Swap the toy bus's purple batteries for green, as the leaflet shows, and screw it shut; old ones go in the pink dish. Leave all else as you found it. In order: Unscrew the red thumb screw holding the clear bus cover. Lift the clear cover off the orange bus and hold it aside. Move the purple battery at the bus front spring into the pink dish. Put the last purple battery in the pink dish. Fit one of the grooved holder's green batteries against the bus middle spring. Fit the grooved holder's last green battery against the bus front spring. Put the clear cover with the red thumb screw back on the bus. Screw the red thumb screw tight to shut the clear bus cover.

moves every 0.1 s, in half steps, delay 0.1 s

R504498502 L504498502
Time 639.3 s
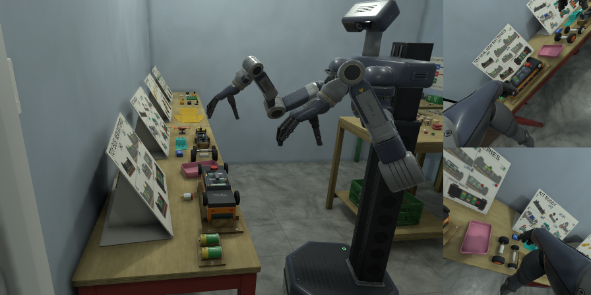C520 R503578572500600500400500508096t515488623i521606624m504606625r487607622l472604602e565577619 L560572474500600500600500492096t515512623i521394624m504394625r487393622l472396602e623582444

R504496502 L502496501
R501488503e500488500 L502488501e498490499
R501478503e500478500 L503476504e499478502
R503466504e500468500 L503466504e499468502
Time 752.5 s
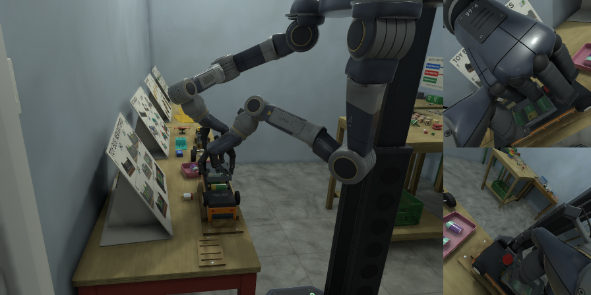C520 R496591500500600500593500537036t515520624i524572625m506571625r490540566l478539559e504527553 L498600479499600502599500512067t515494624i523412626m506412625r490457556l478458551e583571431

R503526499t501506499i500497499m500497499r500500499l500500499e494492495
R503514499t500500501i500500501m500500501r500500501l500500501e495492496
R501508498t500503500i500498500m500499500r500500499l500501500e495488497
Rt499499501i500500501m500501501r500500501l500500501
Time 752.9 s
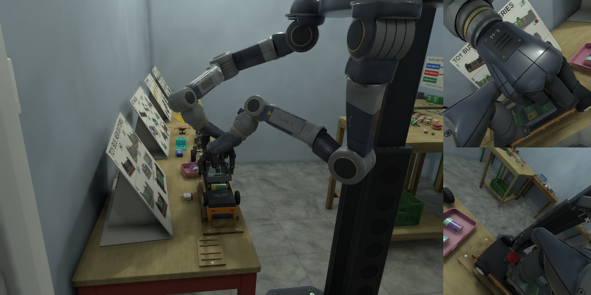C520 R496597501500600500593499536028t516526624i524569625m506568624r490540566l479539559e503525552 L498600479499600502599500512067t515494624i523412626m506412625r490457556l478458551e583571431

R503500499
Ri500501500
hold
Rt500505500i500494500m500496500
R502498501500498500500t500506500i500495500m500495500
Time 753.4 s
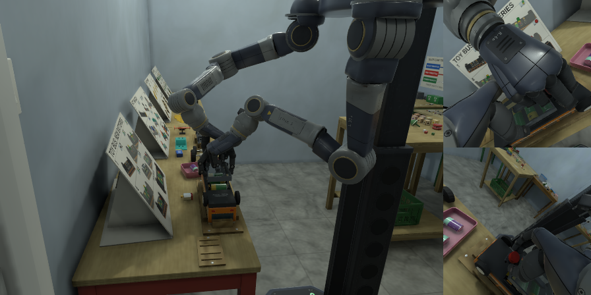C520 R496597501500600500593500536028t515525625i524568626m506568625r490540567l478539560e503524551 L498600479499600502599500512067t515494624i523412626m506412625r490457556l478458551e583571431

R504498502500496500500i500494500m500495500
R502498501500496500500t500505500i500494500m500495500
Rt500500499i500494500m500495500
R502498501500498500500t501503499i500498499m500499499r500500499
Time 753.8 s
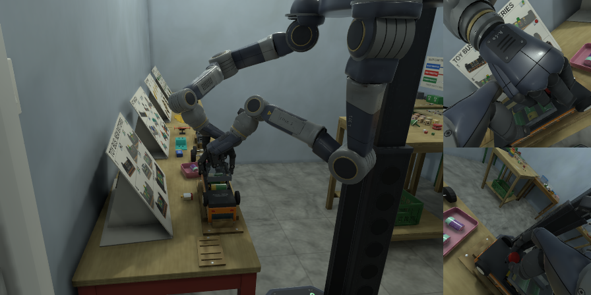C520 R496597501501600500593499538019t515529625i524563626m506564626r490540567l478539560e502524551 L498600479499600502599500512067t515494624i523412626m506412625r490457556l478458551e583571431

Rt501509497i499498498m500498498r500500498l501500499
R503500499t502514497i499497498m500497498r500500497l501500497
Ri499495498m500496498r500500497
Rm500495498r500500497l501500497
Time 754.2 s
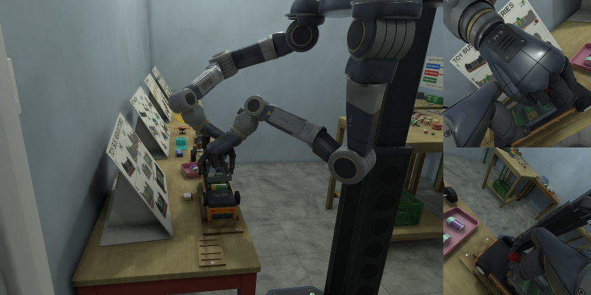C520 R496597501501600500592499538018t515531624i524563625m506564625r490540564l479539557e502524551 L498600479499600502599500512067t515494624i523412626m506412625r490457556l478458551e583571431

R503498499t501511497i499494498r500500497l501500497
R503496499r500500497
R503492499r500500497l500500498
R503490499r500500497l500500498
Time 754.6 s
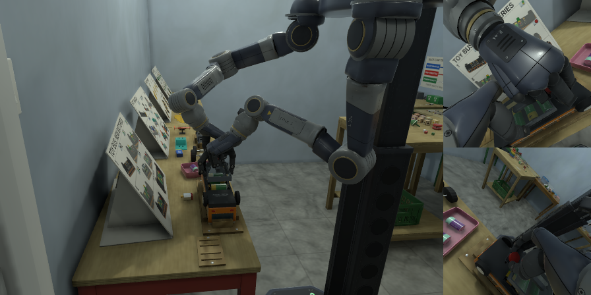C520 R496597501501600500592499538018t515531624i524562625m506563625r490540561l479539555e502524551 L498600479499600502599500512067t515494624i523412626m506412625r490457556l478458551e583571431

R503488499
R503486499r500501498l500501498
R503484499
hold
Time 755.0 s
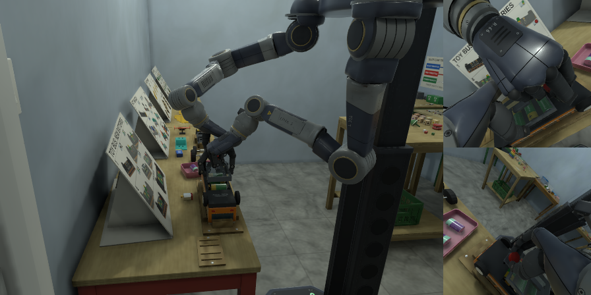C520 R496594501501600500592499538018t515531624i524562625m506563625r491540558l479540552e502523552 L498600479499600502599500512067t515494624i523412626m506412625r490457556l478458551e583571431

R501496498r499501499l500501499 Lt505451488i499525498
hold
hold
R502500496r500502499l500501499 L500506496502500496500
R501502494 L496514494505500494500
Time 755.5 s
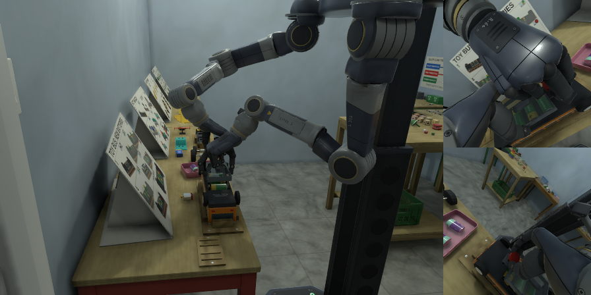C520 R496594501501600500592499538018t515531624i524562625m506563625r490541557l478541551e502522552 L498600479500600502599500512067t516494624i524412626m507412625r490457556l478458551e583571432

R501506494 L495516493506500492500
R502510496 L496516494506500492500
R503512499 L500514496
R503512499 L501514498501500498500
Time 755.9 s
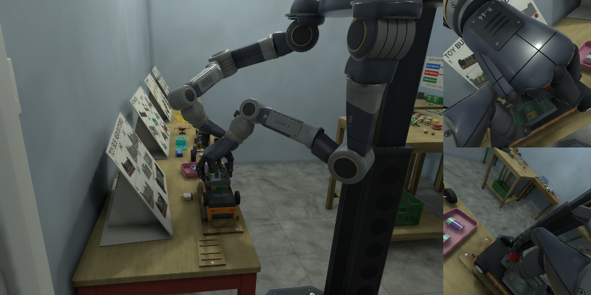C520 R495596500501600500592499538018t515531624i524562625m506563625r490543556l478542550e502524551 L497604478506600506599494512067t516494624i524411626m507412625r490457556l478458551e582571432

R503512499 L503512499
R503510499 L503508499
R503508499 L503504499
R503506499 L504500502
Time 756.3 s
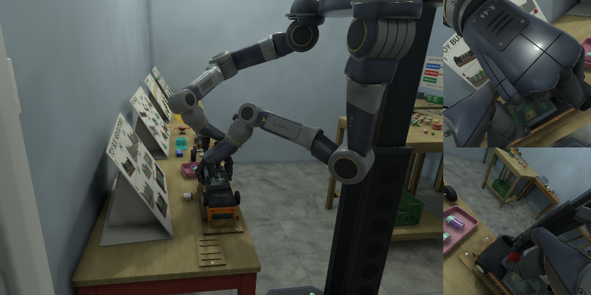C520 R495598500501600500592499538018t515531624i524562625m506563625r490543556l478542550e502525551 L497606477506600506599493512067t516494624i524411626m507412625r490457556l478458551e582571431

L505500503
R502502501 L507500504
L509500504
R503502499 L509500504499500502500
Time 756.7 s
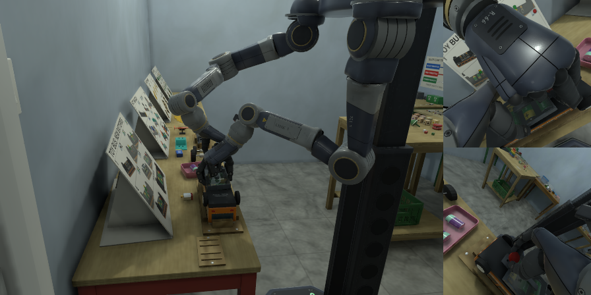C520 R495599500501600500592499538018t515531624i524562625m506563625r490543556l478542550e503525550 L498606478506600506599493512067t516494624i524411626m507412625r490457556l478458551e583571431

R503502499 L509502504497500505500
R503502499 L507506504495500506500
R503504499 L506508501495500506500
R503506499 L506510501495500506500
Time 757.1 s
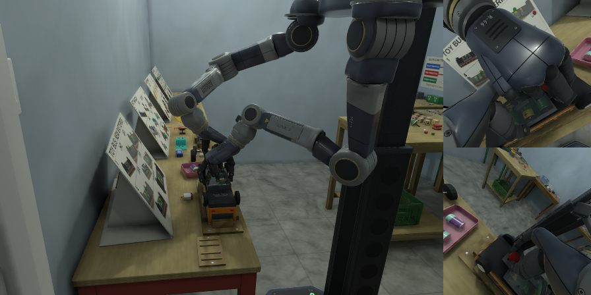C520 R495600500501600500592499538018t515531624i524562625m506563625r490543556l478542550e503525550 L498607478502600504599497513067t515494624i524411626m507411625r490457556l478458551e583571430

R502504501 L504512500
R502502501 L503514499
R500502500 L501516498
L503520499
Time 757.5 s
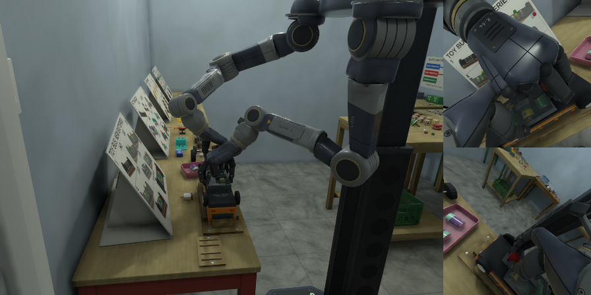C520 R496601500501600500592499538018t515531624i524562625m506563625r490543556l478542550e503526550 L498607478499600502599501513067t515494624i524411626m507411625r490457556l478458551e583571429

R501500498
Lt504450487i498524497
hold
hold
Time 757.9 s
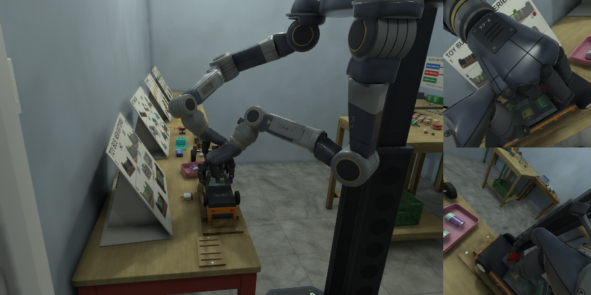C520 R496601500501600500592499538018t515531624i524562625m506563625r490543556l478542550e503526550 L498608478499600502599501513067t515494624i524411625m507411625r490457556l478458551e583571429

hold
hold
hold
R499498502
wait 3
